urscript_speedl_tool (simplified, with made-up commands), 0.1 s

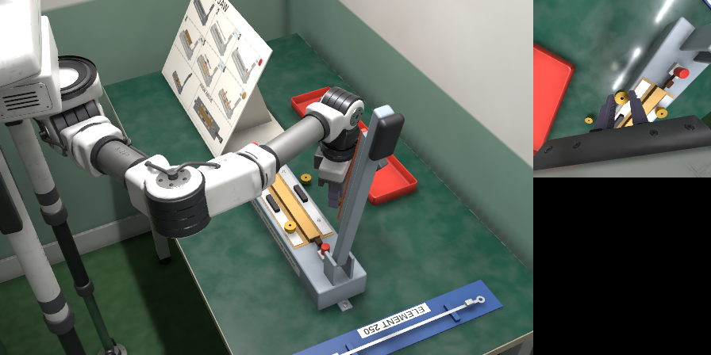R 111 937 931, 0 100 0, -35 0 -94, 24. Base. Camera 1055, -2 69 73, 100 3 0

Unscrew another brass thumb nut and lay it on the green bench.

speedl(in_tool([0.024, -0.046, 0.060, 0.00, 0.00, 1.86]), a=5)
rq_move(214)
set_base([0.000, 0.000, 0.00])
